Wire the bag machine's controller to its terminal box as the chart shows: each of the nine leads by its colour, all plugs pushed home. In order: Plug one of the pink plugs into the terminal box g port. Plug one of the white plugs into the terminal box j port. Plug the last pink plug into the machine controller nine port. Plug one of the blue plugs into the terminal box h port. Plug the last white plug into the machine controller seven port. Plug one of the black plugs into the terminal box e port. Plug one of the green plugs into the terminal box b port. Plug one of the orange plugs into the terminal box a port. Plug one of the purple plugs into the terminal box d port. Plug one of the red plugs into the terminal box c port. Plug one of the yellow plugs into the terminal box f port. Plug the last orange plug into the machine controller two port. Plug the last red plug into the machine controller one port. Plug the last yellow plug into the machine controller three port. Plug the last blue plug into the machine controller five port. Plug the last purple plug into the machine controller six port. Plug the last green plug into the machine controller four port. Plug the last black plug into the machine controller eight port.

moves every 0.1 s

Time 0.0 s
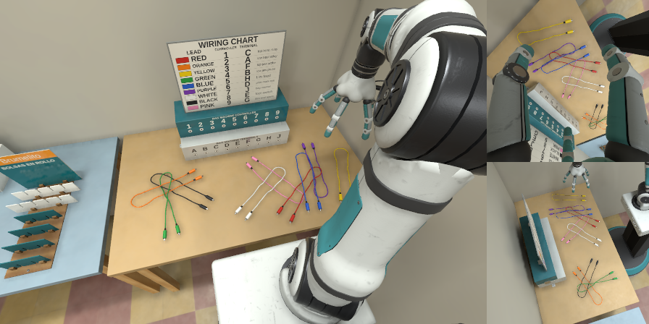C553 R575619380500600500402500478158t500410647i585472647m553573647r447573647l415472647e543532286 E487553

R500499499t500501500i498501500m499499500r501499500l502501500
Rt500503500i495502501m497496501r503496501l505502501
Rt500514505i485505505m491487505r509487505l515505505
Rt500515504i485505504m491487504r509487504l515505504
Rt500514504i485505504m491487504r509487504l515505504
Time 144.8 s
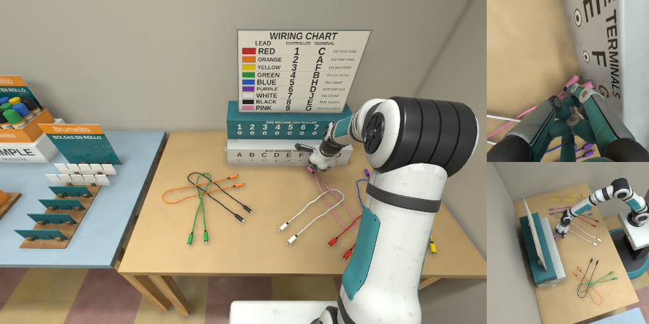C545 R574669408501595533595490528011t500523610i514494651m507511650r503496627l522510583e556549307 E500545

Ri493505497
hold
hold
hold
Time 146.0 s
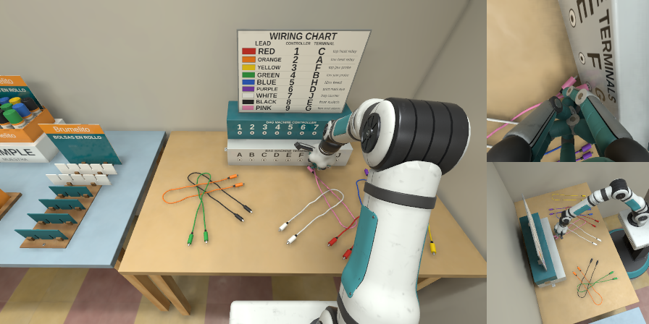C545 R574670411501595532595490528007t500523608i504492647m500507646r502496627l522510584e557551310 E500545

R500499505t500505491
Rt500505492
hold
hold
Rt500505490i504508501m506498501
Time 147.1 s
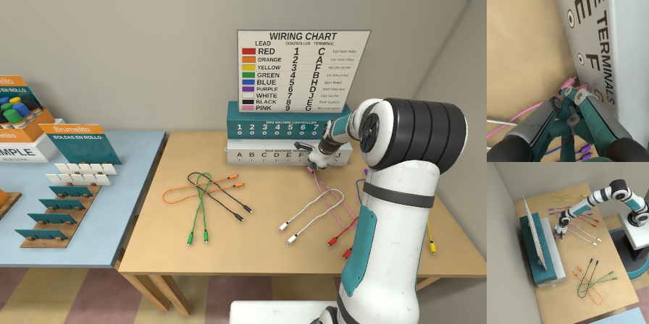C545 R574670411501595532595490528007t500523608i503491646m498506645r502496627l522510583e557551311 E500545

R501499504
hold
R501498505
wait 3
R500498504
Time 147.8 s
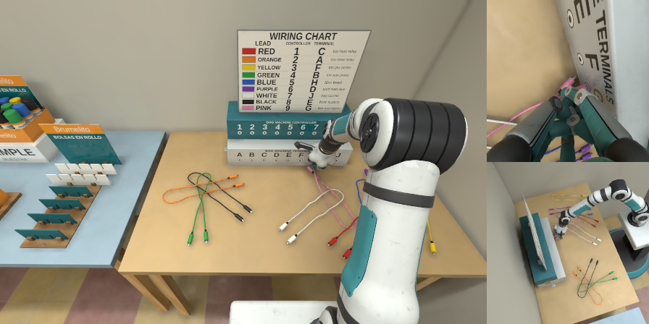C545 R574670411500595532595490528007t500523608i502491646m498506645r502496627l522510583e557551311 E500545

R500497504
R501496504
R501495504
hold
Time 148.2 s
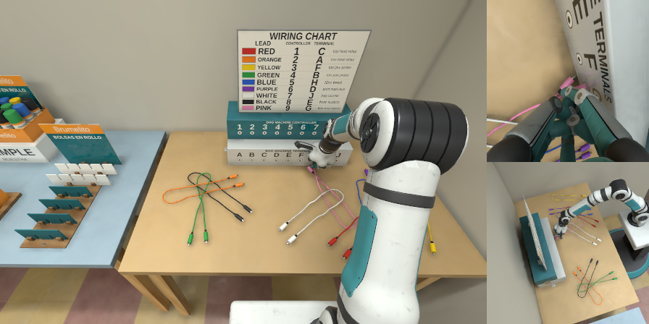C545 R574669411500595532595490528007t500523609i503491646m499506645r502496627l522510583e557551310 E500545

hold
hold
R500499499
R500499495
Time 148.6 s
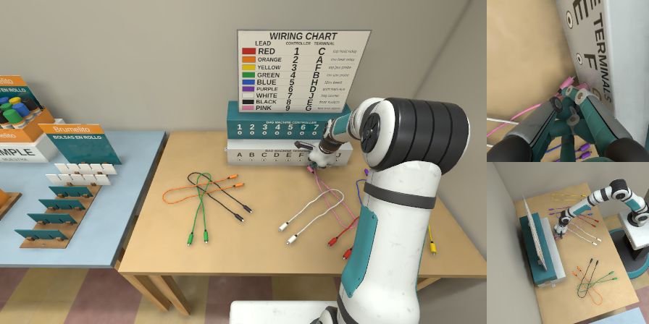C545 R574669411501595532595490528007t500523608i505492647m500507646r503497627l522510583e557551310 E500545

R500499492t500504491
R500500491
R500500492t500505491i497505498m500495498
R500500494t500505492i495504497m498494497
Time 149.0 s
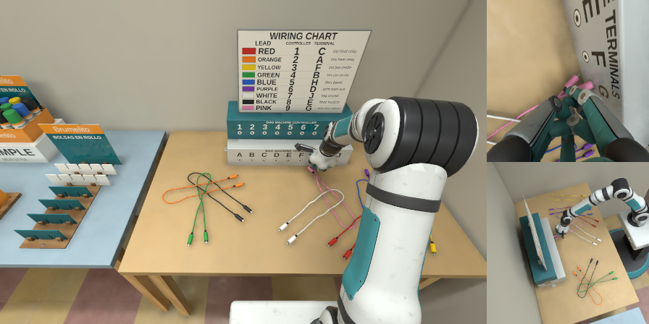C545 R574669408501595533595490528010t500523609i509496649m505509648r503496627l522509583e556549307 E500545

hold
Rm499494498
Rt500505491i499504499m502498500
Rt500504490
Rt500504490
Rt500505491
Rt500505492m502497499
hold
R501499500
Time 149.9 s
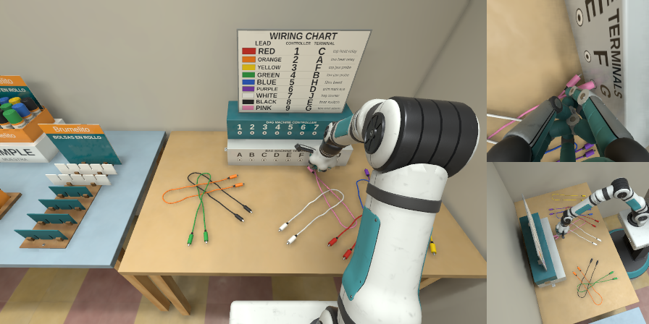C545 R574669407501595532595490528009t500523608i508496649m504508648r503496628l522510583e556549307 E500545

R501499502t500505490
R501500503
R501500505
R500500506t500505491
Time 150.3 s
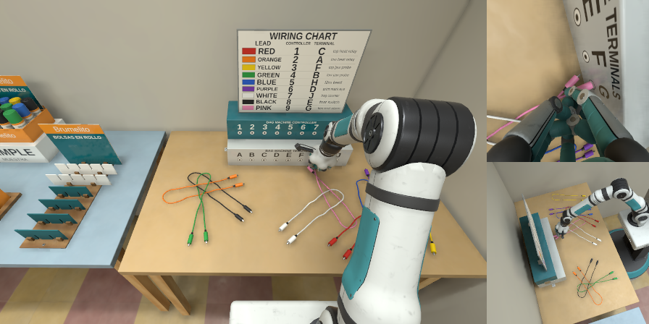C545 R574670409501595532595490528009t500523608i507495648m503508647r503496627l522510583e556550308 E500545

R500500506t500505492i501505500
R501500506
R501499506i502505500
R500499506t500504490i501505500
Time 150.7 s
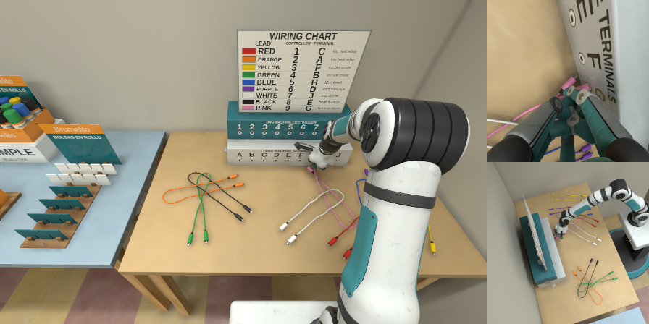C545 R574670411501595532595490528008t500523608i505493647m501508647r502496627l522510583e557551310 E500545

Ri502506500
Rt500504491
hold
Rt500505492r506493489
R501499502
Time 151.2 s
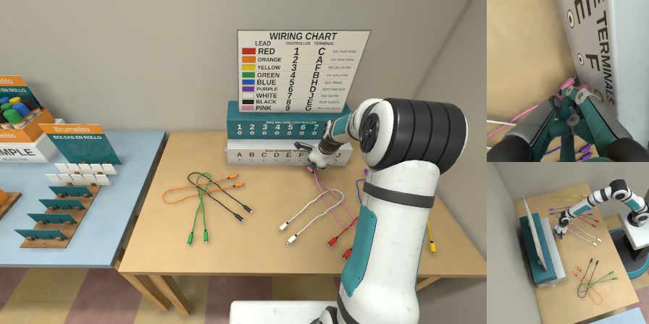C545 R574670411501595532595490528007t500523608i504492647m500507646r502496627l522509583e557551311 E500545

R501499499
R500499495t500504491
R500500493t500504491
R500500492m503497500
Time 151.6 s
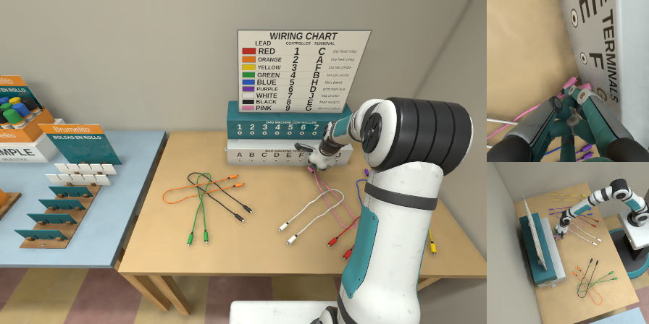C545 R574670409501595533595490528009t500523608i509495649m505509648r503496627l522510583e557550309 E500545

R501500492i497505498m500495498
R501500494t500505492i494504497
Rm498494497
R500500498m499494498
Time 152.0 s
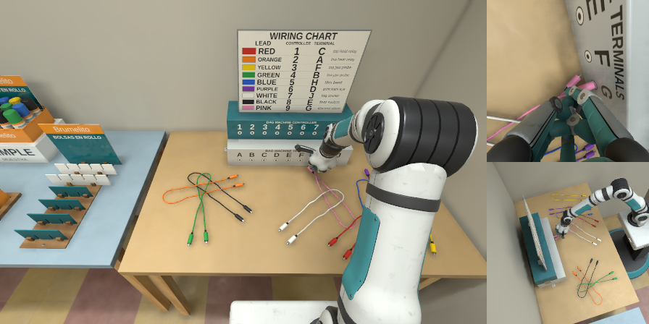C545 R574670407501595533595490528008t500523608i508495648m504507647r503496627l522510583e556549308 E500545

Rt500504491i499504499m501496499
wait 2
Ri507500501m505505501
Rt500505492
Rm505505501
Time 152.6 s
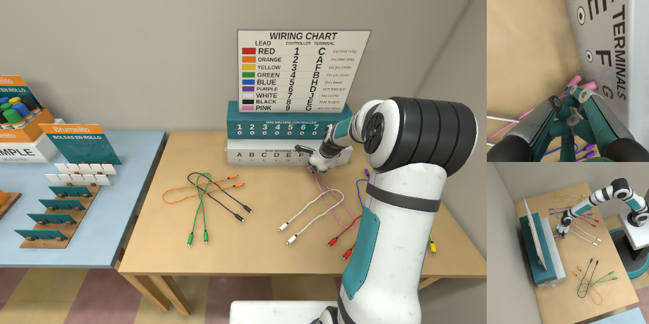C545 R574671407501595533595490528011t500523608i511495649m506510648r503496627l522509583e556549308 E500545

Ri507499501m504505501
Rt500504491i507499500m504505500
Rt500504491i506498500m504505500
Ri506498500m503504500
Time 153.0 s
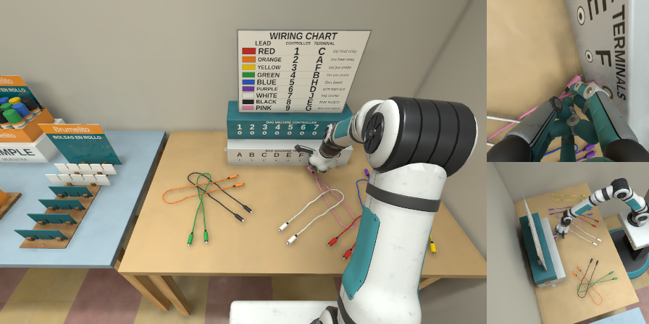C545 R574671407501595533595490528015t500523607i518495649m511515648r503496627l522510583e556549308 E500545

Ri503498499m501501498
Ri501499498
Rt500505492i499500498
Rt500505492i498501498
hold
R501497498
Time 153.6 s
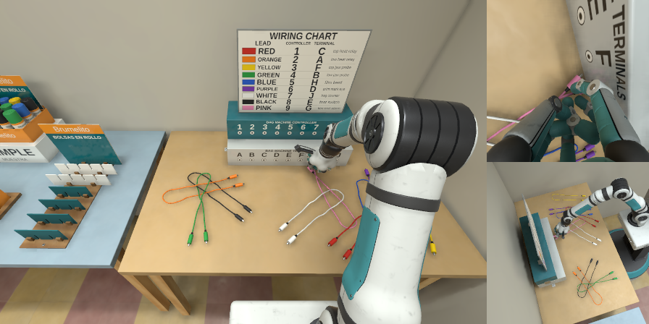C545 R574671407501595533595490528016t500523610i520494647m512516646r503496627l522509583e556549308 E500545

R501489493
R500481486499500500500r506493489
R500479477497500500500
R500481472497500500500
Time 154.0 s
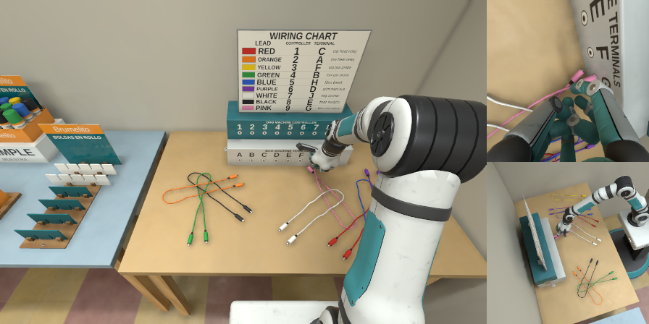C545 R574664402501595531595490528016t500523608i519494646m512516646r503496627l522509583e555545301 E500545

R500486475497500500500
R500490482
R501495491498500501500
R501498497
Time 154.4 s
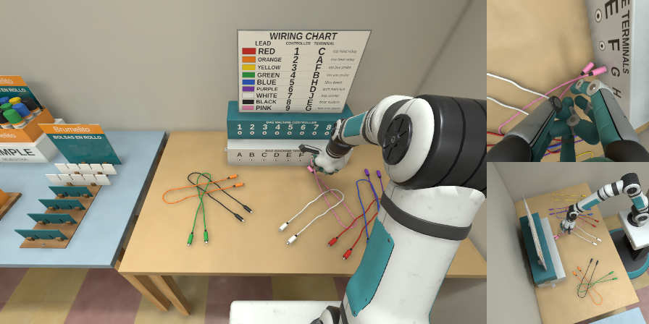C545 R574660394500596528595491529016t500523609i519494646m512516646r503496627l522509583e554542295 E500545

hold
hold
hold
Ri502499500m501502500
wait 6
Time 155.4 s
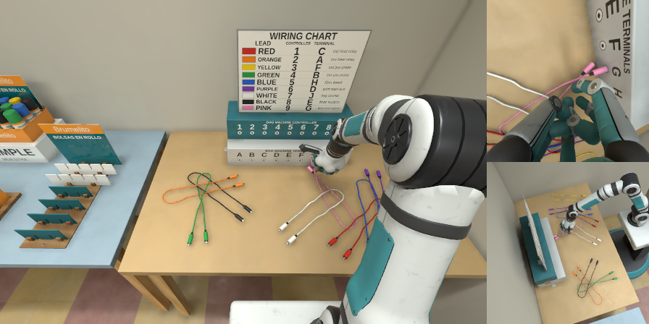C545 R574660394500596527595492529018t500523610i521493647m513518646r503495626l522509582e554542295 E500545

hold
hold
R500504507501500500500
R500510516503500499500
R500513520503500500500
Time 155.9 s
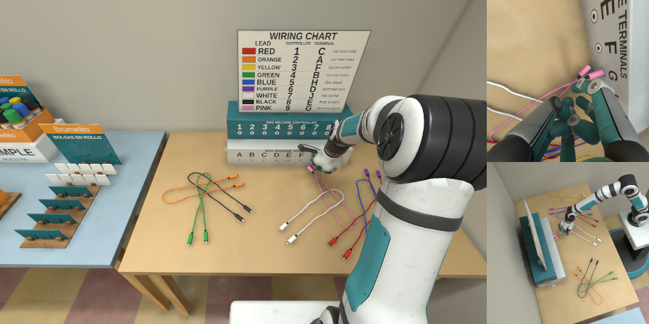C545 R574663399501596530595491528018t500523608i521493647m513518646r503496627l522509582e555543298 E500545

R501513520503500500500
R501516516503500500500
R501519512
R501516509
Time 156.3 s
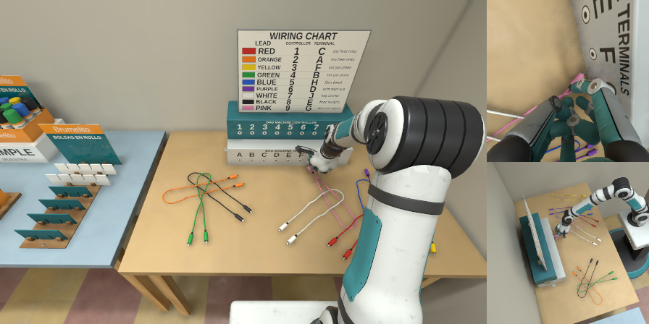C545 R574671406500595532595490528018t500523609i521493647m513518646r503495626l522509582e556548306 E500545

R500510508
R500504503r506492489
hold
R501499499r506492489
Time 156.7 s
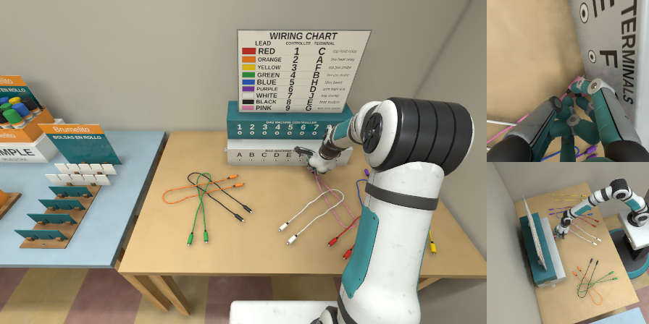C545 R574673407500595532595490528018t500523608i521493647m513518646r503496627l522509583e557550309 E500545

hold
Ri494502500m496494500
hold
Ri494502500
Ri494502500m496494500
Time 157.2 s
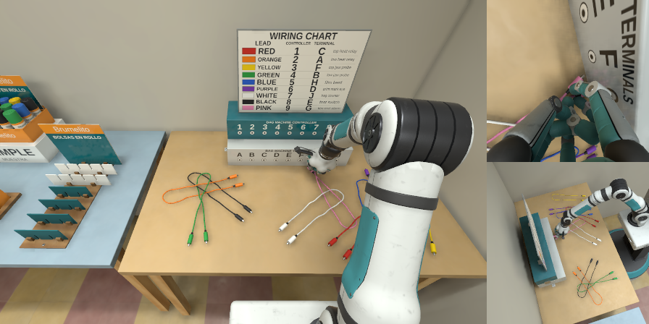C545 R574673407500595532595490528015t500523609i517494647m510514647r503495627l522509582e557550309 E500545

Ri494503500m496494500
Ri494503500
Ri494504499m497494499
Ri495505499m498493499
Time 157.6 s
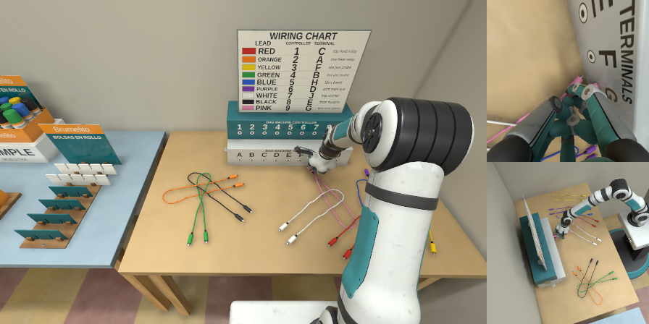C545 R574672408500595533595490528013t500523608i514494649m507512649r503495627l522509583e557550309 E500545

Ri495506499m499492499
Ri494507498m499490497
hold
hold
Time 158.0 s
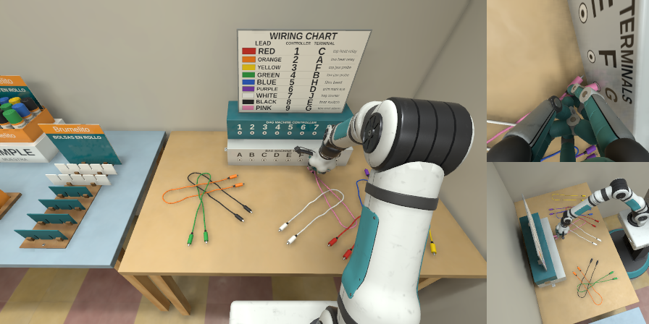C545 R574672408500595533595490528012t500523609i513495650m507511650r503495627l522509583e557550309 E500545

R500498501
R500497503
R500496505
R501495505
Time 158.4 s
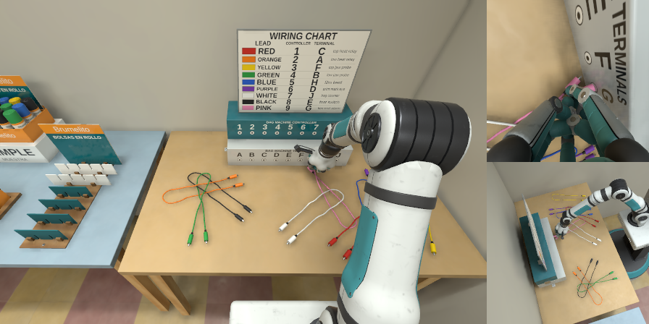C545 R574672409500595532595490528010t500523608i509494649m503510648r503495627l522509583e557550309 E500545

R501496504i499508498m503492498
Rt500505491i501508499m505493499
hold
Rt500505492m506494499
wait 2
R500497504
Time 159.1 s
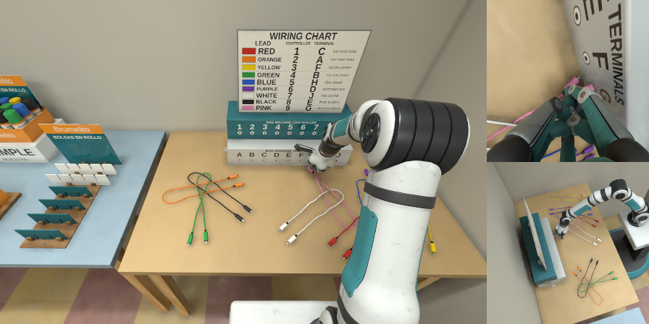C545 R574672409500595532595490528010t500524608i508493648m502510648r503495628l522510583e557551310 E500545

R501495505
R501494506
R501494506
R500496505
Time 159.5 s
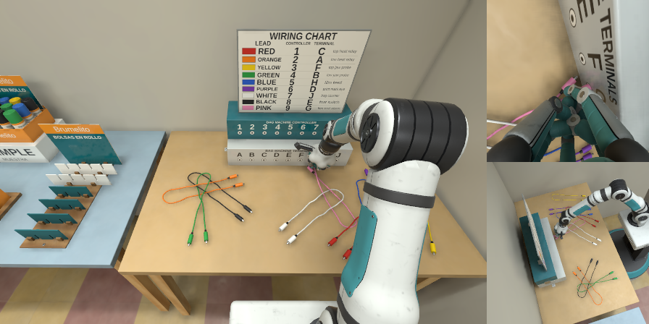C545 R574670411500595531595490528009t500524610i507492648m500508647r503495627l522510583e557551310 E500545

hold
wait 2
R501496504
R501495504t500504491r506492489
Rt500504491
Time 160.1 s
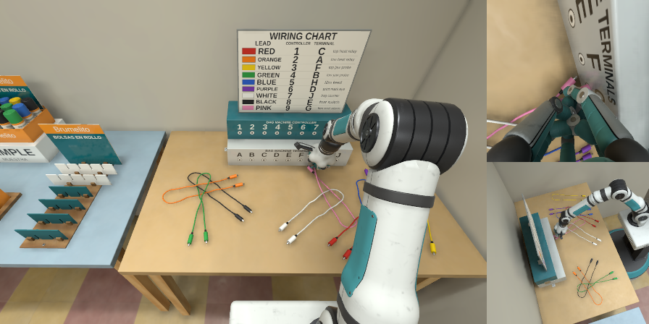C545 R574670411500595531595490529009t500524609i506492647m500508647r503495627l522510583e557551311 E500545

R500495504
R500495504t500505491
hold
Rt500504491
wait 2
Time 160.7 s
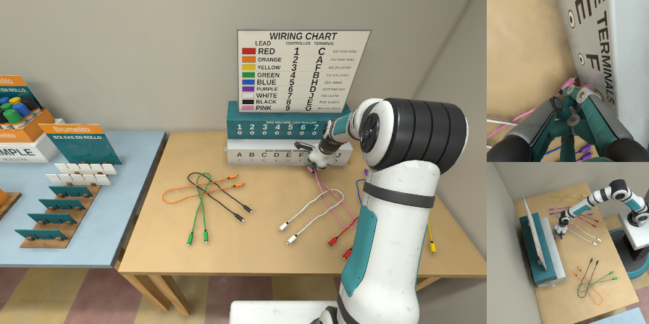C545 R574670411500595531595490529009t500523608i506492647m500509647r503495627l522509583e557551310 E500545

R501495504
hold
R501494504
hold
R501494504
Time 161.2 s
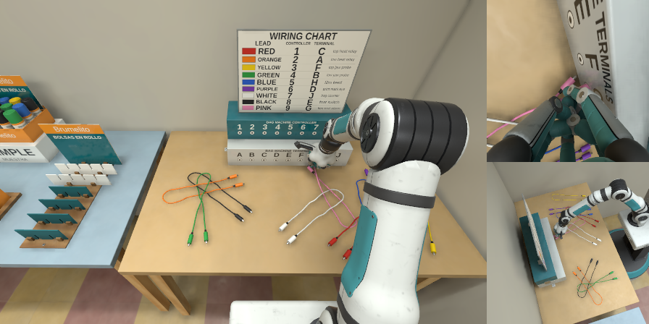C545 R574670411500595531595490529009t500523607i506492647m500509647r503495627l522509583e557551310 E500545

hold
hold
hold
R500497499
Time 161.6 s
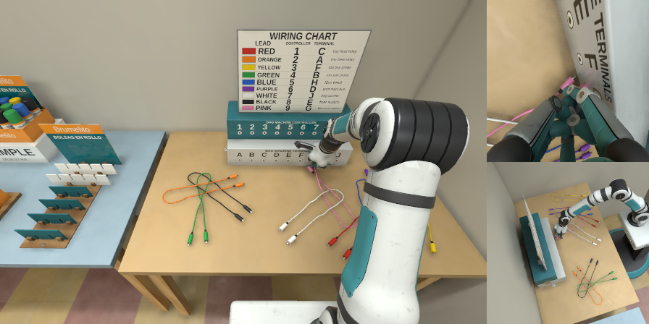C545 R574669411500595531595490529010t500523608i506492648m500509647r503495627l522509582e557551310 E500545

R500499495
R500500493
R500501491t500505491
R501501492i497508497m501491497
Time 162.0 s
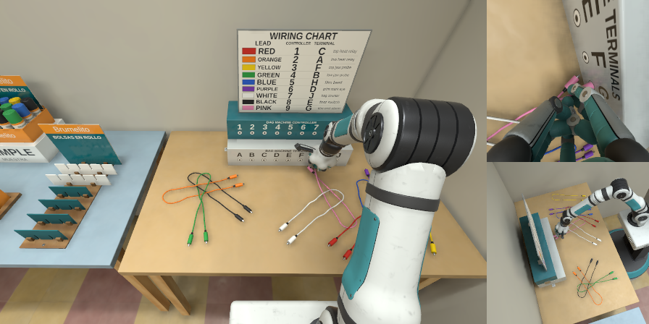C545 R574670408500595532595490528013t500523607i514495651m508512650r503495627l522509583e556549308 E500545

R501501494i493507496m498490496
Rt500505492i490506495m495489495
Ri489506494m495489494
R500499497t500505492
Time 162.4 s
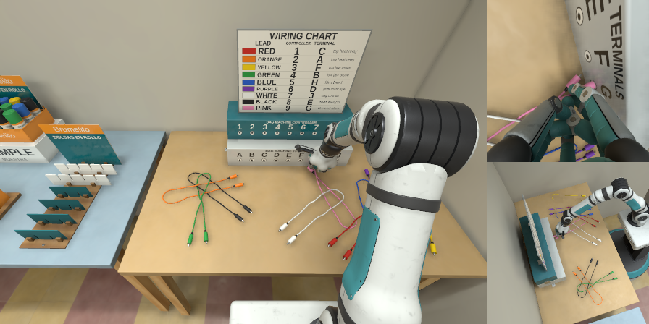C545 R574670407500594533595490528013t500523609i514495650m507511650r503495627l522509582e556549307 E500545

hold
hold
hold
hold
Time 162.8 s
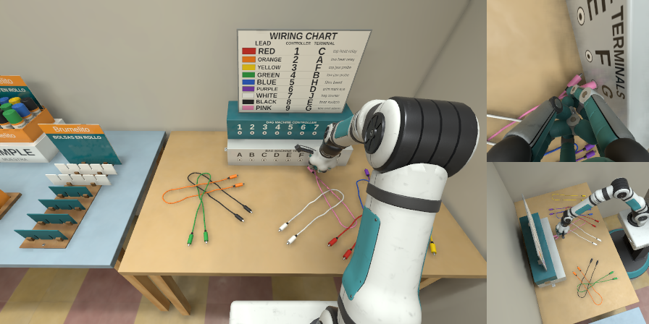C545 R574670407500595533595490528010t500523608i510496648m505508648r503495627l522510583e556549307 E500545

Rt500504491i495505498m499491496
Ri506498501m504505501
hold
Rt500505492i506498501
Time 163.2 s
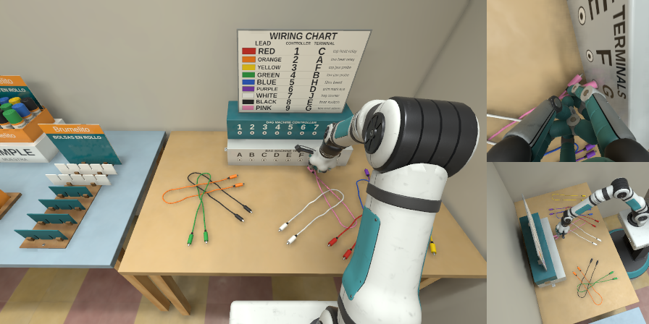C545 R574670407500595532595490528013t500523608i514495649m507511648r503494627l522509582e556549307 E500545

Ri506498501m504505501
Ri506498500m504505500
Ri506499500m504505500
Rt500504491
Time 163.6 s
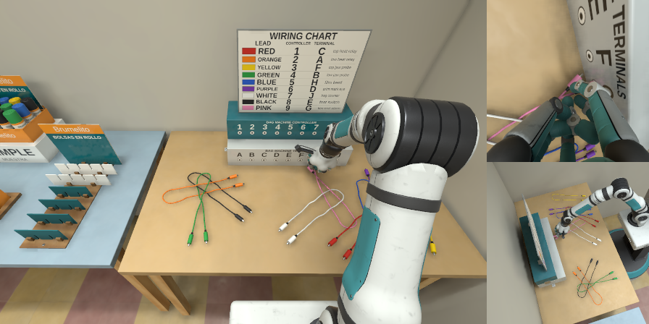C545 R574670407500595532595490528017t500524608i520493649m511516649r503495628l522510583e556549307 E500545

Rt500504491i501500499m501501499
Ri499500498m500500498
Rt500504491m500499498
Ri499501498
hold
Rt500505492
R501497498
R501489493t500505492
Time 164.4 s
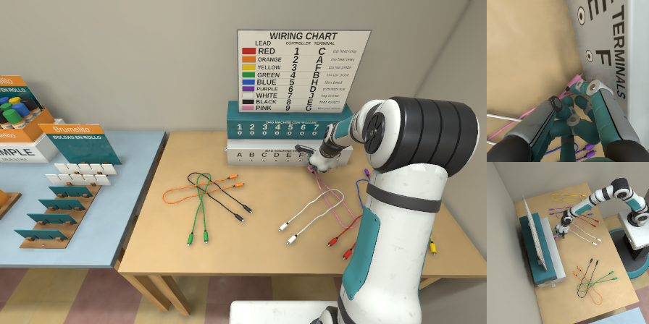C545 R574670407500595532595490528017t500523609i519494647m512516647r503495627l522509582e556549307 E500545

R500481486499500500500
R500479477498500500500
R500481472497500500500r506493489
R500486475497500500500r506493489
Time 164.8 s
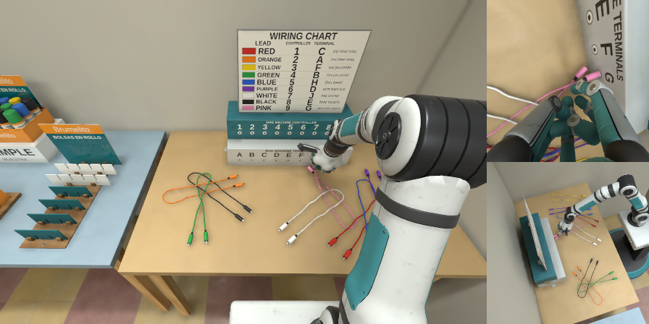C545 R574662398501595530595490528017t500523610i519494647m512516647r504494627l522509582e555543298 E500545

R500490482497500500500
R500495490
hold
hold
